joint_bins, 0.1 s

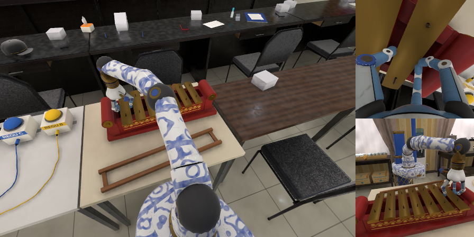R joints -157 -71 -115 47 -59 86 -53, 688 -21 130, 0 1 -100, 31 95 0, 38, tips 0 -49 146, 7 14 141, -7 14 141. Torso joints 492. Base. Camera 3 104 754, 53 -39 -75, -59 -81 0

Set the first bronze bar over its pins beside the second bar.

128 128 128 128 128 128 128 126 128 127 128 133 131 128 122 131 128 128 128 128 128
